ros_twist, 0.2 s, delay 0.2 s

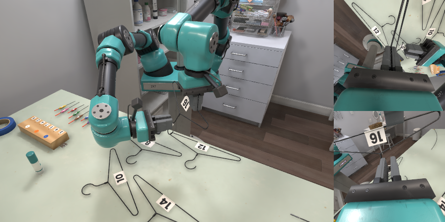R 745 -37 985, -30 95 -3, 95 30 -1, 10. L 745 46 1057, 1 0 -100, 34 -94 0, 2. Camera 1274 3 1409, -81 -6 -58, -6 100 -2

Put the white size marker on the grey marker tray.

right_twist: {linear: {x: -0.018, y: -0.056, z: 0.017}, angular: {x: -0.15, y: -0.03, z: -0.08}}
right_gripper: {position: 0.007}
left_twist: {linear: {x: 0.044, y: 0.027, z: -0.016}, angular: {x: -0.03, y: -0.03, z: 0.26}}
left_gripper: {position: 0.000}
